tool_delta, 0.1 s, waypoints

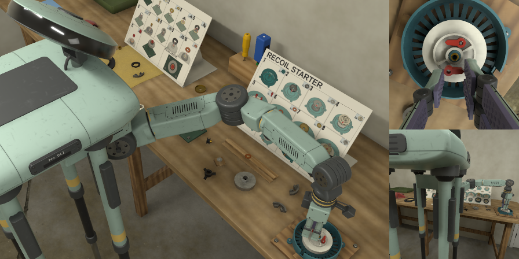R 333 1088 680, 0 100 0, -40 0 -92, 24. Base. Camera 1163, 0 71 70, 100 0 0

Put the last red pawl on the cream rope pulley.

R500500502500500502496 B500500500
